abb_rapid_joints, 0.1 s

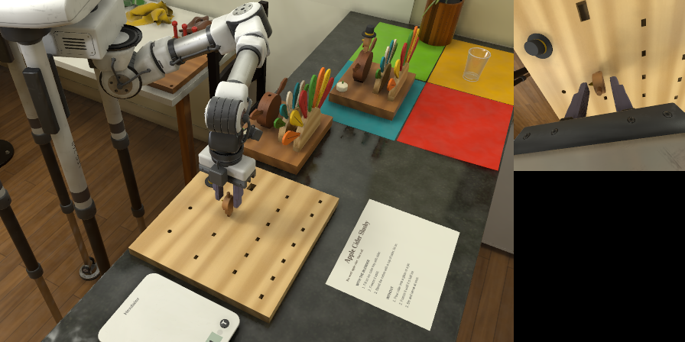R joints -11 113 86 107 67 87 -163, 567 -332 81, 0 0 -100, 92 -39 0, 36. Torso joints 688. Base. Camera 691 -1056 844, -6 73 -68, 99 10 2
MoveAbsJ [-11.1,112.7,86.0,107.0,67.3,87.1,-162.9], vmax, fine, tool0;
g_MoveTo 36.0;
Set_torso [687.8];
Set_base [0.0,0.0,0.0];

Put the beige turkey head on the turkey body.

g_MoveTo 0.0;
Set_base [-0.2,-0.1,0.0];
